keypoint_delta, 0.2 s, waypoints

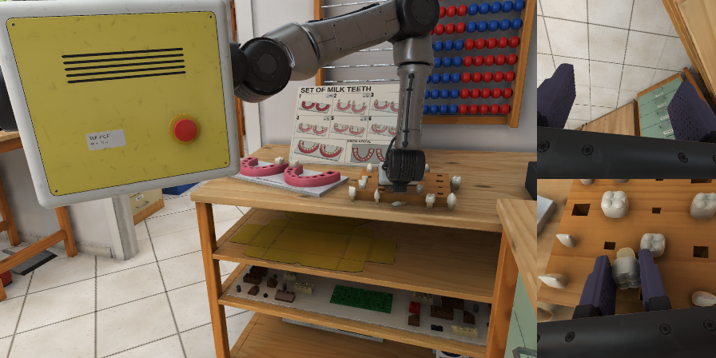R 316 362 989, 12 51 85, 99 0 -14, 26. L -403 55 1046, 0 100 0, 93 0 36, 94. Base. Camera 1196, -2 32 95, 100 6 0

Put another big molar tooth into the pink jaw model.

R462450524560520483541519465 L500500500 B500500500
